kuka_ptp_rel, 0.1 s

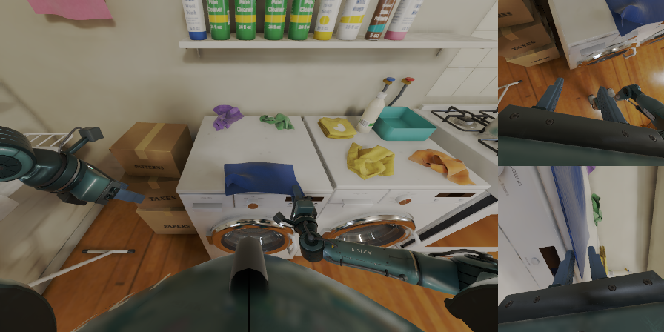R joints 30 44 -83 109 -49 -69 16, 478 -169 854, 98 -1 -18, 18 -1 98, 24. L joints -3 73 13 138 80 -85 14, 355 295 1022, 35 -22 -91, -51 -86 1, 60. Torso joints 427. Base. Head 0 45. Camera 111 0 1357, 71 0 -71, 0 -100 0

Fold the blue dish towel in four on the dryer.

R: PTP_REL {A1 -0.01, A2 0.08, A3 0.02, A4 0.02, A5 -0.02, A6 0.04, A7 0.05}
R: GRIP(1.0)
